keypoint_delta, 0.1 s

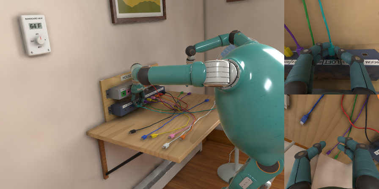R 302 428 1671, -3 99 12, -100 -2 -4, 29, tips 0 -24 146, 12 23 147, -12 23 146. L -69 482 1464, -7 99 14, -70 5 -72, 8, tips 0 13 145, 12 -12 146, -12 -13 147. Base. Camera 553, -2 27 96, 100 9 0

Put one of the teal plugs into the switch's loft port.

R499501501504500500495500500t500499500i500501500m500500500 L490499507503500507491501495t500483492i500512495m500515494 B500500500
